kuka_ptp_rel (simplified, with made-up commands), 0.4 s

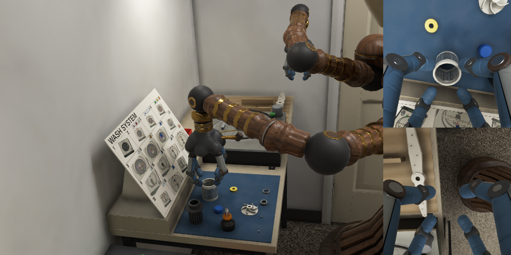R joints -46 110 56 134 52 97 -44, 377 -376 1046, 0 0 -100, -60 80 0, 61, tips 0 -40 179, 41 0 178, 0 41 179, -41 0 179. L joints 55 101 -81 91 101 -98 0, 717 354 946, 0 0 -100, -78 63 0, 59, tips 0 39 179, 40 0 179, 0 -39 179, -39 0 179. Torso joints 95. Camera 507 1494 1679, 19 -88 -43, -98 -17 -10

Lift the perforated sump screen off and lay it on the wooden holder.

R: PTP_REL {A1 -8.67, A2 -3.86, A3 3.67, A4 -5.05, A5 5.88, A6 3.42, A7 23.42}
R: GRIP(46.1)
R: SET_thumb({thumb_x 0.0, thumb_y 7.2, thumb_z -2.0})
R: SET_index({index_x -10.1, index_y 0.1, index_z -3.0})
R: SET_middle({middle_x 0.0, middle_y -10.4, middle_z -3.0})
R: SET_ring({ring_x 10.4, ring_y 0.0, ring_z -3.0})
L: PTP_REL {A1 -0.22, A2 1.13, A3 1.22, A4 -0.84, A5 1.05, A6 -1.32, A7 -0.19}
L: GRIP(59.0)
SET_torso({t1 -0.9})
